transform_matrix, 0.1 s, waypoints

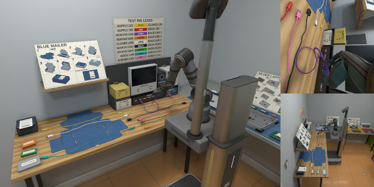R 470 22 139, 39 -43 -82, 74 67 0, 5, tips 15 26 90, 15 51 92, 5 38 52. Base. Camera -619 847 753, 79 -47 -40, -52 -86 -1
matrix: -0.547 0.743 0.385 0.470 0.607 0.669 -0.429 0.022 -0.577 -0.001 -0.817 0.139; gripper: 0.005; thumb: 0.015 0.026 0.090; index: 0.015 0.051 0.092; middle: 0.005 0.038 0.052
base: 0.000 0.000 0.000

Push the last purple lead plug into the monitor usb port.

matrix: -0.724 0.467 0.508 0.482 0.384 0.884 -0.267 0.061 -0.574 0.002 -0.819 0.139; gripper: 0.000; thumb: 0.016 0.036 0.085; index: 0.017 0.042 0.087; middle: 0.005 0.037 0.053
base: 0.000 0.001 0.000
